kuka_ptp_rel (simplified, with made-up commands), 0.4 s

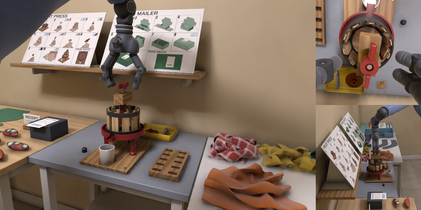R joints 140 19 -118 101 -68 44 60, 705 -15 283, 1 4 -100, -35 94 4, 79, tips 0 -52 177, 15 50 178, -15 50 178. Torso joints 453. Base. Camera 141 -580 395, 79 56 -24, 59 -81 3

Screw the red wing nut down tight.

PTP_REL {A1 0.69, A2 -3.23, A3 3.31, A4 2.15, A5 -0.90, A6 1.29, A7 5.37}
GRIP(80.2)
